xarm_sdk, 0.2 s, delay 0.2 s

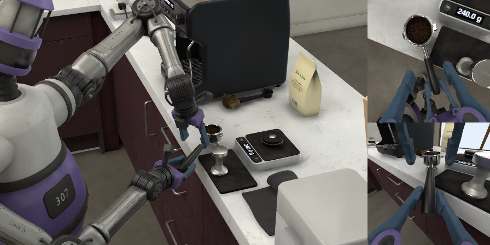R 349 359 18, 8 97 -25, 95 -14 -26, 25. L 357 409 84, 5 31 -95, 99 -15 0, 61. Camera 1050 -983 1067, -40 76 -51, 89 45 -2
right.set_servo_cartesian([349.4, 359.0, 18.3, -133.6, -68.8, 37.1])
right.set_gripper_position(209)
left.set_servo_cartesian([356.6, 408.7, 83.7, 180.0, -18.1, 81.3])
left.set_gripper_position(517)

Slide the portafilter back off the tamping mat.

right.set_servo_cartesian([349.3, 359.0, 18.6, -133.9, -69.0, 37.2])
right.set_gripper_position(0)
left.set_servo_cartesian([355.9, 409.6, 80.9, 180.0, -18.1, 81.8])
